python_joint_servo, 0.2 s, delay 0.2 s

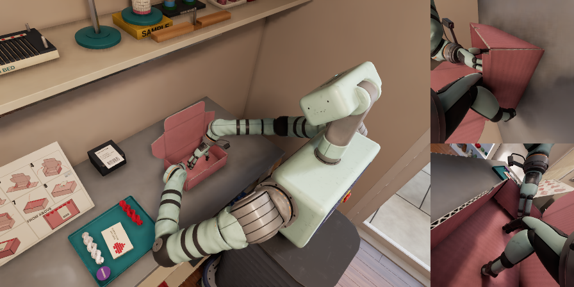R joints 48 21 -54 65 94 -62 -34, 478 -9 13, 1 2 -100, 11 99 2, 81, tips 13 -6 103, 17 89 104, 3 90 105. L joints 28 38 -45 96 47 -44 -37, 503 132 40, 64 14 -76, -13 99 7, 40, tips 13 -16 104, 18 -70 105, 3 -67 105. Torso joints 323. Base. Camera -76 563 1017, 44 -52 -73, -69 -72 10
right.servo_j([0.835, 0.365, -0.936, 1.139, 1.643, -1.082, -0.590])
right.gripper.move(0.081)
right.move_thumb(0.013, -0.006, 0.103)
right.move_index(0.017, 0.089, 0.104)
right.move_middle(0.003, 0.090, 0.105)
left.servo_j([0.483, 0.657, -0.782, 1.668, 0.829, -0.761, -0.641])
left.gripper.move(0.040)
left.move_thumb(0.013, -0.016, 0.104)
left.move_index(0.018, -0.070, 0.105)
left.move_middle(0.003, -0.067, 0.105)
torso.move(0.323)
base.move(0.000, 0.000, 0.000)

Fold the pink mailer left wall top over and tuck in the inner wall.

right.servo_j([0.838, 0.353, -0.943, 1.112, 1.638, -1.084, -0.595])
right.move_thumb(0.014, -0.006, 0.103)
right.move_index(0.017, 0.088, 0.104)
right.move_middle(0.003, 0.087, 0.107)
left.servo_j([0.487, 0.659, -0.782, 1.661, 0.836, -0.761, -0.644])
left.gripper.move(0.032)
left.move_thumb(0.013, -0.025, 0.104)
left.move_index(0.017, -0.070, 0.105)
left.move_middle(0.004, -0.067, 0.105)
